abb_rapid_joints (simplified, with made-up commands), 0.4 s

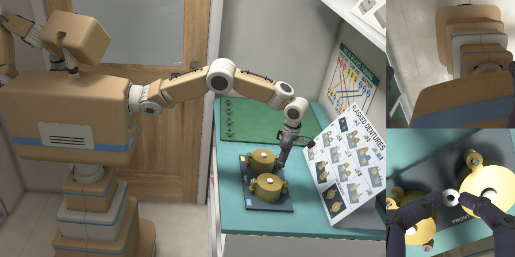R joints 22 129 -105 58 -22 68 -92, -87 -776 124, 0 1 -100, -89 45 0, 16, tips 0 -17 146, 0 16 146. L joints 139 19 -80 140 -65 46 -45, 185 129 172, 0 0 -100, 0 -100 0, 126, tips 0 75 146, 0 -74 147. Torso joints 432. Base. Camera -1009 -487 895, 82 4 -57, 7 -100 4
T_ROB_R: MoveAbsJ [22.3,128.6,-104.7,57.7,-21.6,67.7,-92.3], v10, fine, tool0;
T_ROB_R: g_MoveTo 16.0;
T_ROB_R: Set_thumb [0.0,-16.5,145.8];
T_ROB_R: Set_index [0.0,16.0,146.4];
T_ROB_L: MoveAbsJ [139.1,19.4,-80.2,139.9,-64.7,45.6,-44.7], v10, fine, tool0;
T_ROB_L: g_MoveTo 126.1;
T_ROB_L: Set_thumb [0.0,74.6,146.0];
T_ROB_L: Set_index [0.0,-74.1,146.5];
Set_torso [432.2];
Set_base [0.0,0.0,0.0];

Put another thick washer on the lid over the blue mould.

T_ROB_R: MoveAbsJ [30.2,123.1,-118.3,43.3,-14.5,75.0,-100.9], v150, fine, tool0;
T_ROB_R: g_MoveTo 1.1;
T_ROB_R: Set_thumb [0.0,-10.6,143.9];
T_ROB_R: Set_index [0.0,6.9,143.5];
T_ROB_L: MoveAbsJ [139.1,19.4,-80.3,139.9,-64.8,45.6,-44.8], v10, fine, tool0;
Set_base [0.1,0.0,0.0];
